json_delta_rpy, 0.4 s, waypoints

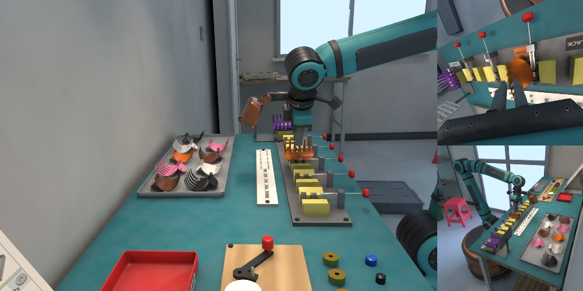R 335 -227 91, -18 -39 -90, 36 83 -43, 15. Camera 826 580 365, -29 -91 -29, -95 32 -5

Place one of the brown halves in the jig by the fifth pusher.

{"arm": {"position": {"x": 32.4, "y": -20.4, "z": 47.7}, "rotation": {"roll": 2.7, "pitch": -1.7, "yaw": -11.6}}}
